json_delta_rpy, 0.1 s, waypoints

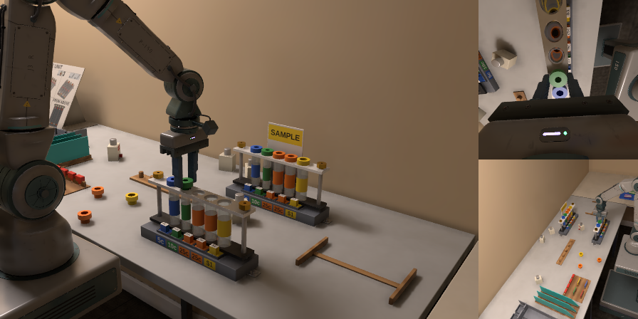R 380 -115 170, 0 0 -100, -100 4 0, 35. Base. Camera -361 -819 582, 76 56 -33, 60 -80 2

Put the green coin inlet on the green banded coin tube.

{"arm": {"position": {"x": -0.1, "y": -0.9, "z": -3.7}, "grip": 0.22}}
